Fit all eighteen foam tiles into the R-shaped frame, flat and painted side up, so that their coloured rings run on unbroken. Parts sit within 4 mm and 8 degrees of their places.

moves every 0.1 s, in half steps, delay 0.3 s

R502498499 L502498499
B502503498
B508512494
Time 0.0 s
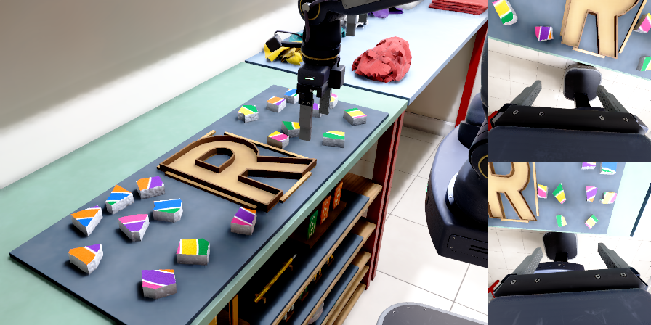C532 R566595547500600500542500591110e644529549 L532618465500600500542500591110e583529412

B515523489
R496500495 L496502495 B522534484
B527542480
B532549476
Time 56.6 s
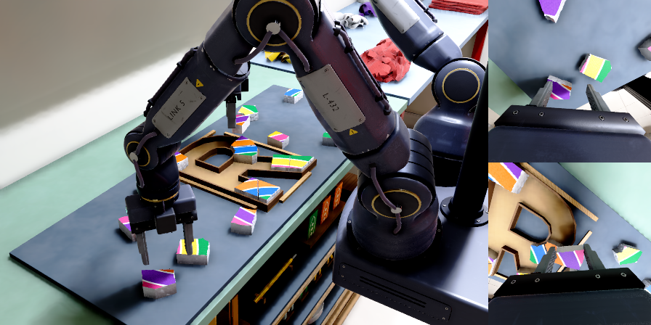C532 R488654538500600500495500600055e558559534 L462659415501600501596499529067e508540392

hold
hold
hold
hold
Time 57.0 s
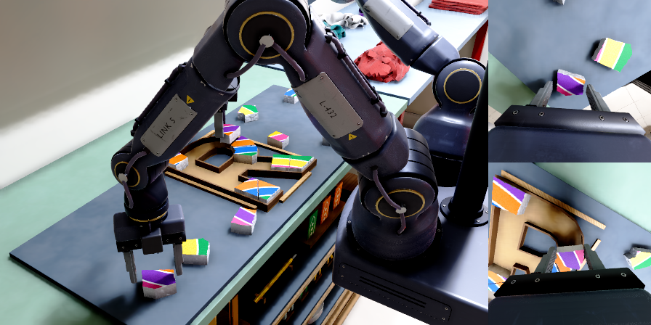C532 R483657534500600500505500600055e553562531 L459662409500600500597500523067e505543390

hold
R503500503
R504500505 L503496503
hold
L504498502
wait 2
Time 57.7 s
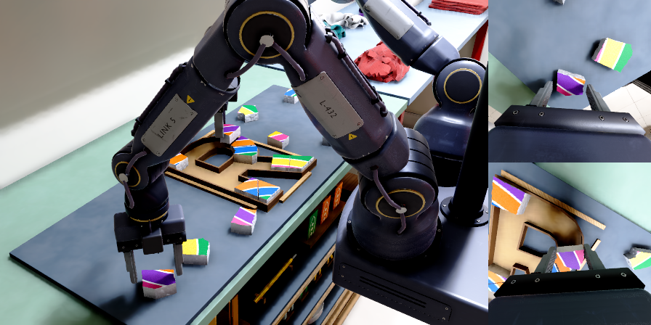C532 R483657535500600500505500600055e553562531 L459662410500600500597500523067e505543391

R503500500 L503500500
R503504500 L503502500500502500500
R501510502 L504506502
R501510502 L504508502
R504510502 L503508500
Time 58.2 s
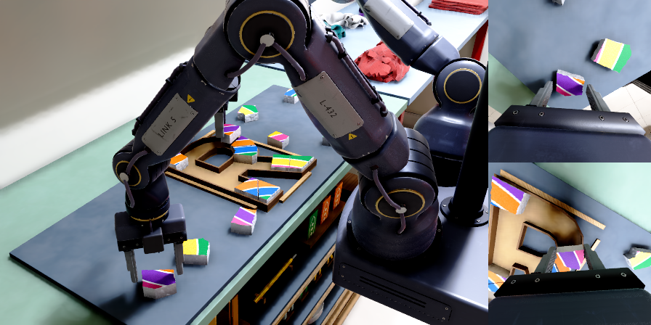C532 R483657535500600500505500600055e553562531 L459662410500600500597500523067e505543391

R506510500 L503508500
R504508499 L503508500
R503508500e499510508 L503506500
R503508500 L502502499500500500484
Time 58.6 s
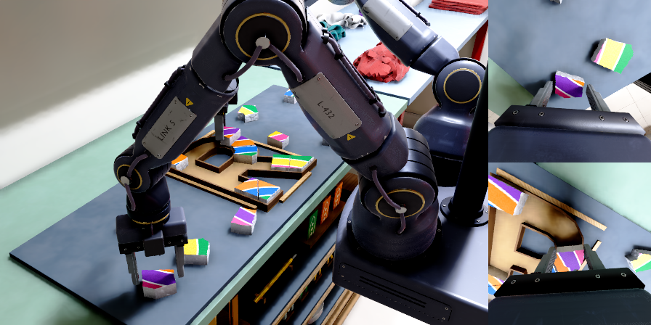C532 R483659535500600500505500600055e552563532 L460664410500600500598500522067e504543391

R503510500
R502508499 L503498500
R503508500
R503508500500500500510
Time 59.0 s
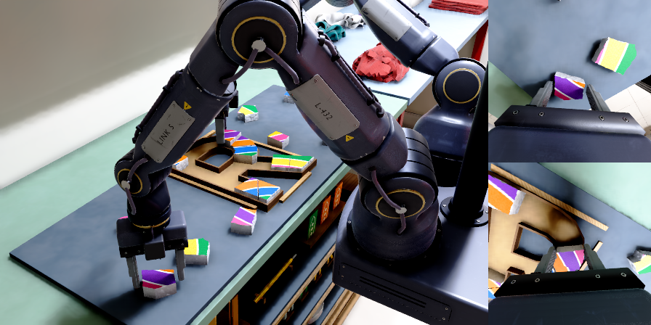C532 R484662535500600500505500600055e552565533 L460666410501600500598499522067e503544391

R503506500500500500509
hold
R503498500
hold
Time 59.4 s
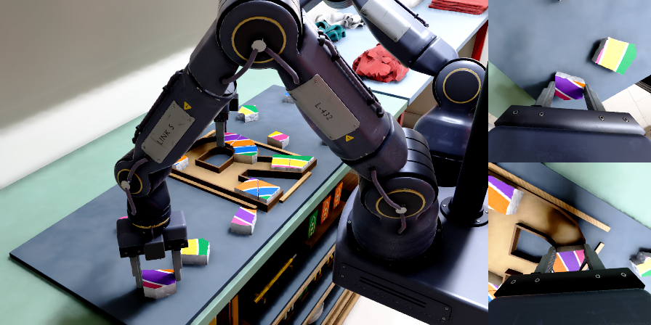C532 R484664535501600500505500600055e551566533 L460666410501600500598499522055e503544391

hold
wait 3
R503476500 L503476500
R503458500498500501485 L503454500
R504462499498502501500 L505442506500504503500
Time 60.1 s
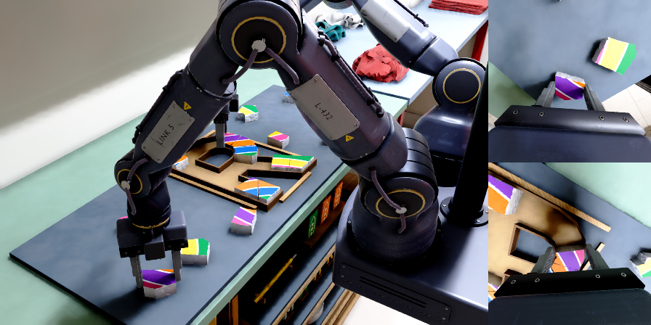C532 R484664535500600500505500600064e551566533 L460666410501600500598499522055e503544391

R511480501500504500500 L509442516500514503500
R524492503500510500500 L518458537500534500500
R538498505500518500500 L528472560499554498500
R546500505500524500500 L536486580499570498500
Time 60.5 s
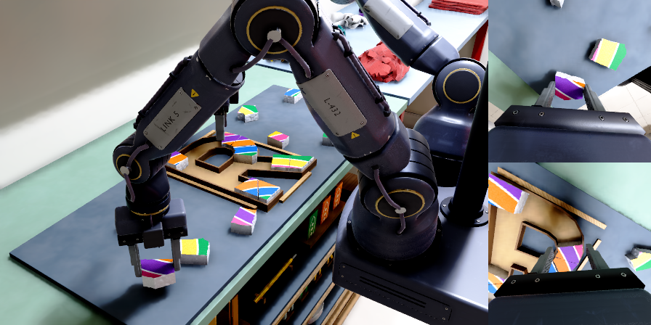C532 R484658535500600500506500600064e554563533 L460658410500600500598500521055e509540390

R552498506500526500500 L539494590500580500500
R552498506500526500500 L542498590500582500500
R554498504500526500500 L542498593500582500500
R555498506500528500500 L542498593502582499500
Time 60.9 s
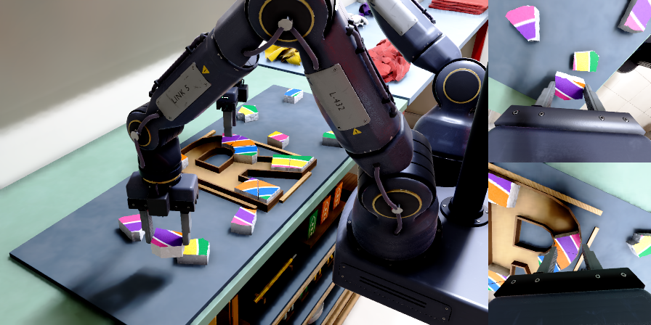C532 R491657535500600500518500598049e558558533 L465651422500600500599500483055e512538391

R554498504500528500500 L542500593502582499500
R554498504500526500500 L541500591501582502500
R554500504500526500500 L540498594501584502500
R552500506499526498500 L542498593500582500500
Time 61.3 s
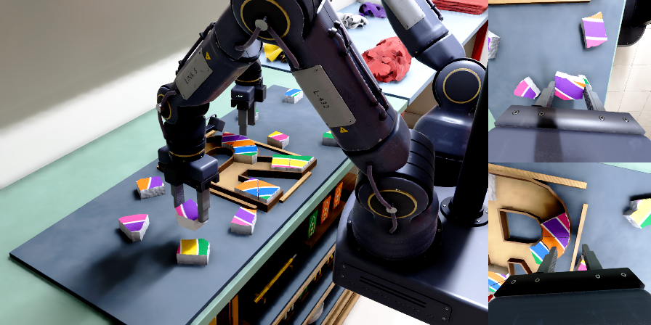C532 R502657537500600500537500593049e565552533 L474651442500600499571500429055e508539397

R551502504499526498500 L541500591502582499500
R546512505500524500500 L541504591502584499500
R537520503500518500500 L540510587500580500500
R523518502500510500500 L536518577501568502500
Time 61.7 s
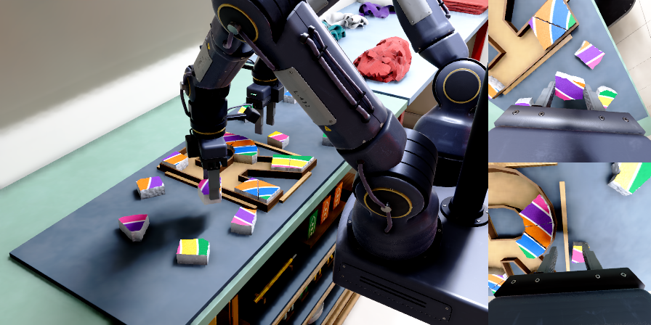C532 R513657538500600500555500584049e571546532 L482651462500600499516500401055e503543405

R511514501500504500500 L528522560501554502500
R504506499500502500500 L517518535503534500500
L509514516502516499500
R502498499 L504506505
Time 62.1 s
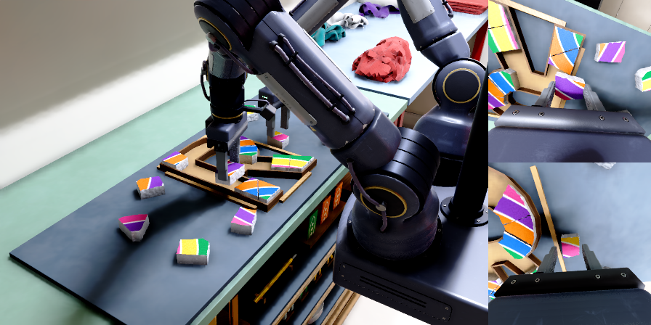C532 R520660539500600500565500576049e574545532 L490653479500600499463499407055e496549418

hold
hold
L502500499
hold
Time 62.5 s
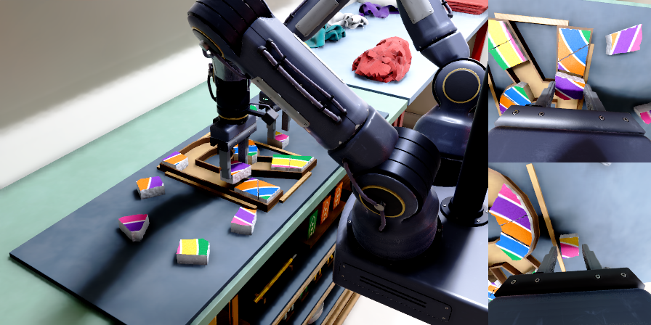C532 R521662539500600500567500575049e574545532 L493657486500600500444500417055e494553422

R500500497
hold
R500498497
hold
